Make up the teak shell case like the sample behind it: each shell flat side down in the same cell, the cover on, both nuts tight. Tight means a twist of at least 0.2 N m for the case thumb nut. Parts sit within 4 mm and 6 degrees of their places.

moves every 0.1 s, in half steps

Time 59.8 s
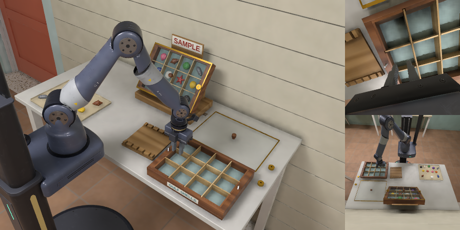C538 R509742501499600499580500440030e466613494

R402498555
R400500555
R398500556502498500500
R398500556
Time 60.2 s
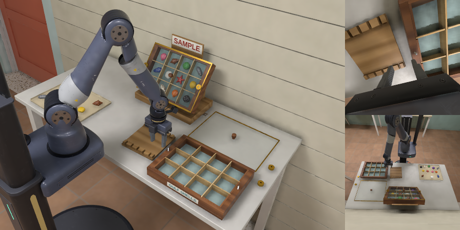C538 R487742513500600500580500441050e457607502

R398500556
R400500555500500502500
R400498555
R400498555
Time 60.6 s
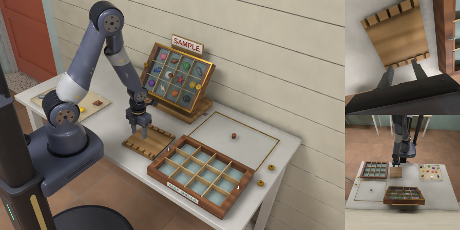C538 R466742525500600499580500441050e447603512

R400500555
R400500555
R398500556502498501500
R398500556
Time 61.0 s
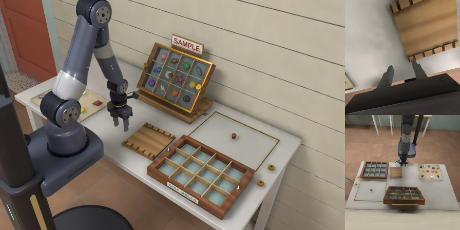C538 R444742537500600499581499441050e435601522

R401500557
R401500557
R399500558
R398500556
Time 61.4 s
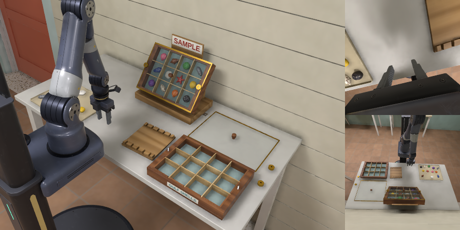C538 R423742549501600499581499441050e419601531

R398500556
R401500557501498504500
R401500557
R398498556
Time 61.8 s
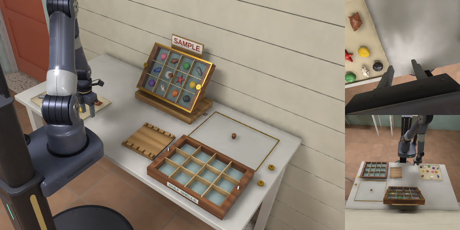C538 R402742561500600500582500442050e404603536

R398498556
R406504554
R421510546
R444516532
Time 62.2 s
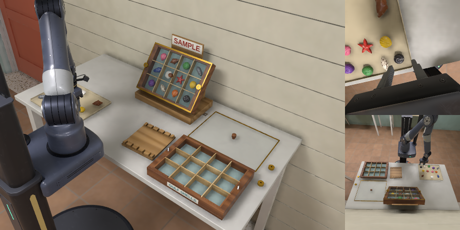C538 R383744571500600500582500442050e391606540

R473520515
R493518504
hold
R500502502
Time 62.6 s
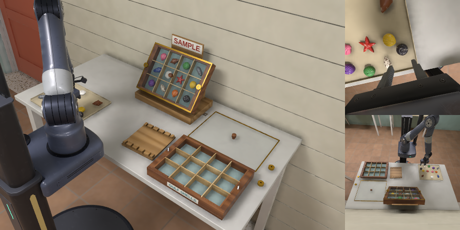C538 R381747573500600500581500442050e389609543

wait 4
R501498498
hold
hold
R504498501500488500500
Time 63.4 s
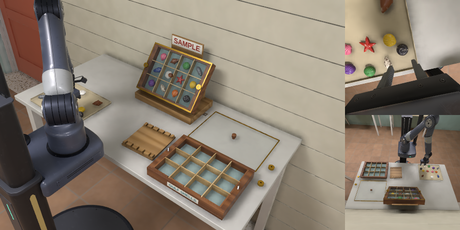C538 R381747573499600500582500443050e389609543

R507500504500478500500
R510500506500470500500
R512502505500464500500
R512502505500460500500
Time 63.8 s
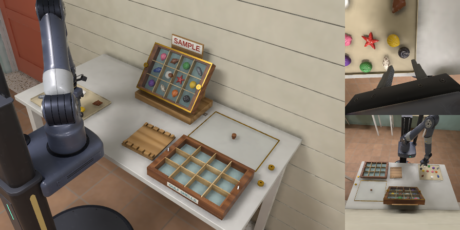C538 R383747574499600499593500464050e390610544

R512500507500460500500
R512500507502462500500
R512502507502462500500
R512502505500460500500
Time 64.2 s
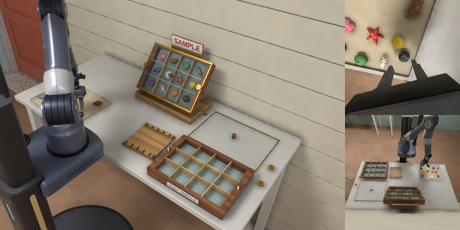C538 R386748576499600500600501493050e391610545

R512500507500460500500
R512502507500462500500
R510508506500466500500
R507530502500478500500
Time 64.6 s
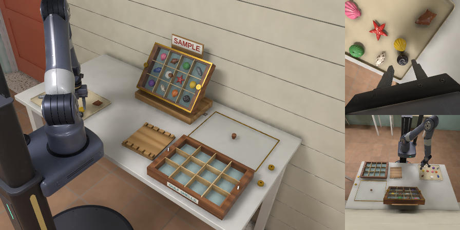C538 R388750578499600499598501520050e393612547

R504550501502490500500
R502550500502496500500
R501536498
R501518498
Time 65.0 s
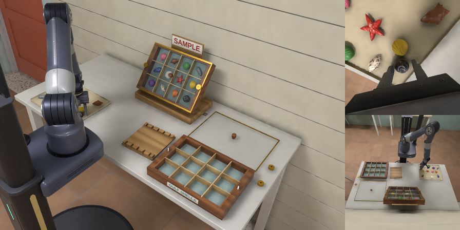C538 R388759578499600500597501523050e392619554

hold
hold
R500500498500500500483
hold
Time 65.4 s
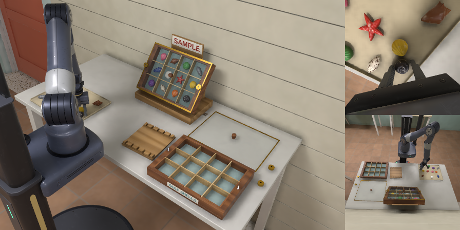C538 R388760578499600500597501523040e392619554

hold
hold
hold
R502498500500500500497
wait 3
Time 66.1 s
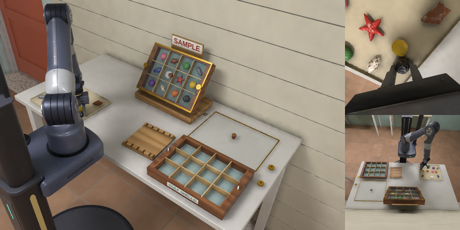C538 R388759578500600500597501523036e392620555

R500478498500500500496
R501456496
R508430492
R520418483
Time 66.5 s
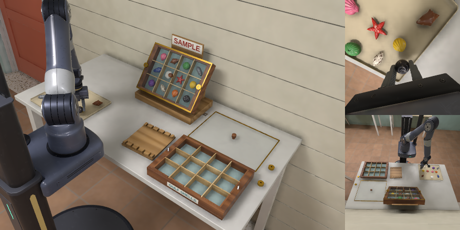C538 R389749577500600500597500523036e393613548

R545434464500502500500
R569466444
R585488434
R590496429
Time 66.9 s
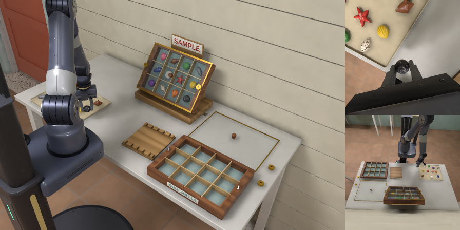C538 R404742565499600500598501522036e402604538

R590498429500502498500
R591500426
R591500428500502498500
R591500428
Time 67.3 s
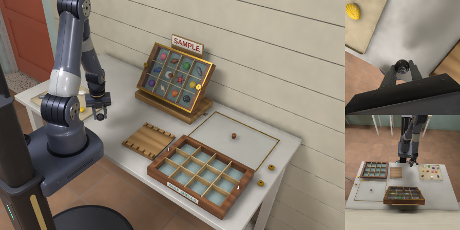C538 R423742550499600500598501521036e416601532

R591500428500502498500
R591500428
R591500426500502498500
R593500426
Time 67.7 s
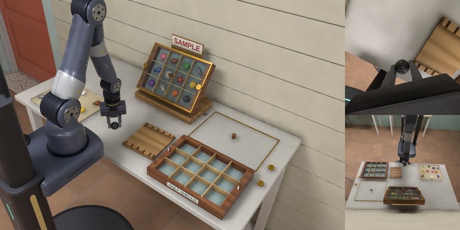C538 R442742535499600501598501520036e430600523

R593500426498502499500
R591500426498502499500
R591500426
R591500428498502499500
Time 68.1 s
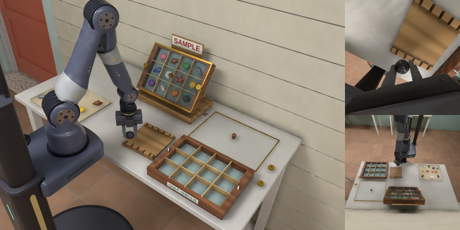C538 R461741519499600500598501519036e443600511

R591500426
R593500426500502498500
R593500426500502498500
R591500428498502499500
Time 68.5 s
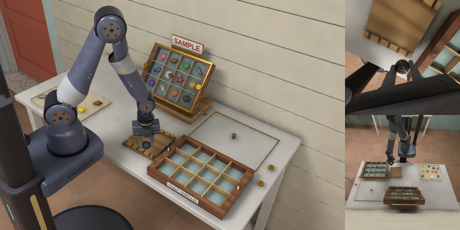C538 R480741504499600501599501517036e452603499

R590500429498502499500
R590500429
R591500428
R590500429498502499500
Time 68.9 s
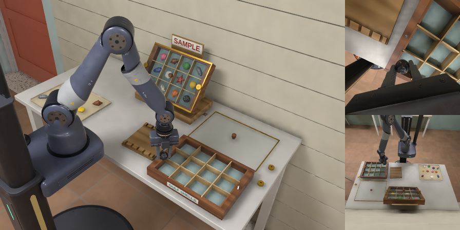C538 R499742488499600500599501516036e460607489

R590500429
R588498429500502500500
R588498431500502500500
R588500431
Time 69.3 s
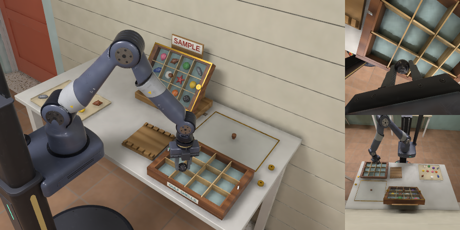C538 R519742473499600500599501515036e467614480

R588500429500502498500
R588498429
R588498429
R584500432
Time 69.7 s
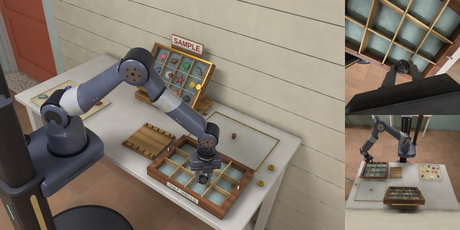C538 R538742458499600500599501514036e475625472

R572506441498502499500
R556514453
R533520473
R514520490
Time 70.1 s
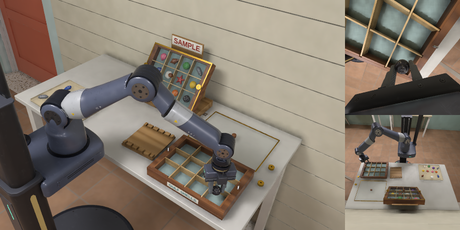C538 R548745449499600500599501513036e482636466

R502510500
hold
hold
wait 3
R496498501
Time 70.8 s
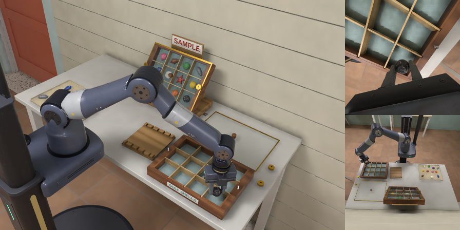C538 R548746449500600499599500513036e482637466

hold
R496498501
hold
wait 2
R499510502
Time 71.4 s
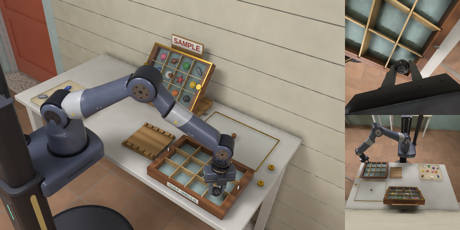C538 R548746449500600499599500513036e482637466

R499524502
R500540502502500501500
R500546502
R499540502
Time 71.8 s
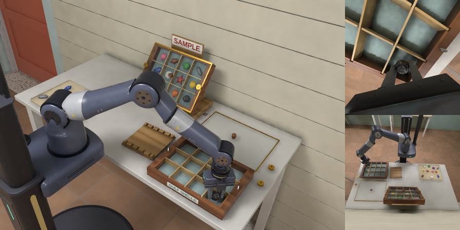C538 R548754449499600500599501513036e485643466

R499524502500500500510
R498510500500500500506
R498502500
hold
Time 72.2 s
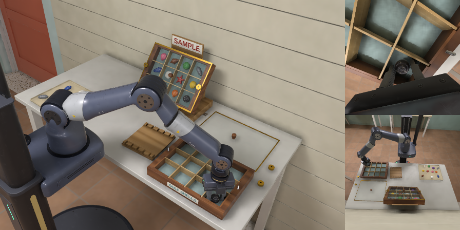C538 R548757450499600501599501513042e486645465

hold
hold
R498478500
R497454503
R490436509
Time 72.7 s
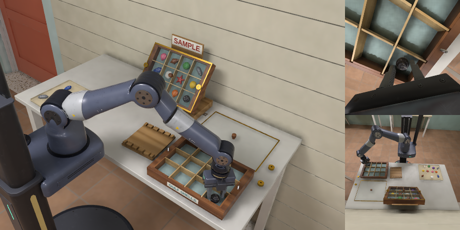C538 R548753450499600501599501513042e484642466

R481430521500500500515
R457450544
R436476565
R425492578
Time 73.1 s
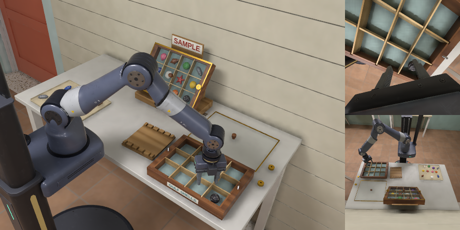C538 R538743461499600500599501513057e478628471

R422496583
R422498583
R420500584
R421500581
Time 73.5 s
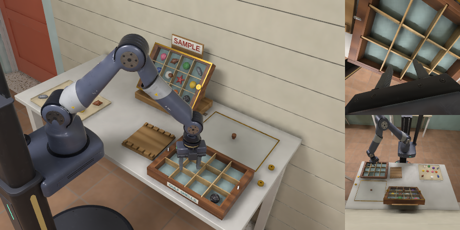C538 R521743479499600500599501513057e471618481

R421500581
R422498583
R422498583
R422498583500502500500
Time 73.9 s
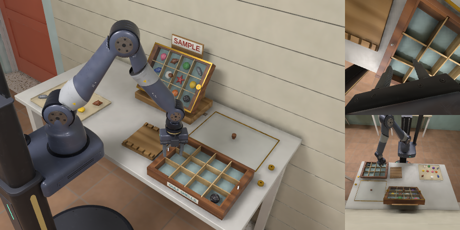C538 R504742496499600500599501513057e464611491

R420500584
R420500584
R421500581
R422500583
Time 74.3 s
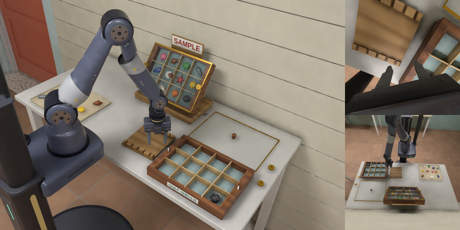C538 R487743514499600499599501512057e457607503

R422500583502500501500
R422500583
R422498583
R420498584
